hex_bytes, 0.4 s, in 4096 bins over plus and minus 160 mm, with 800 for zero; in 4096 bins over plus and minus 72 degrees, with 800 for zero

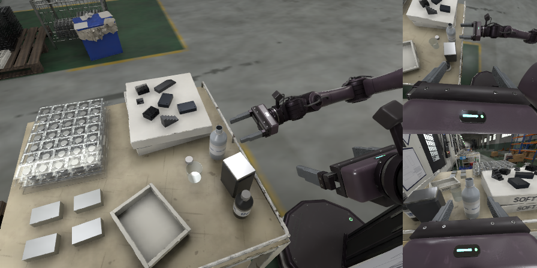R 122 566 513, -94 20 -28, -29 0 96, 82. L 243 351 234, -12 73 67, 95 -11 28, 110. Camera 683, -1 75 66, 100 1 0

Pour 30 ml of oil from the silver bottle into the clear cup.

7E2812829800800800412800800800800800800000
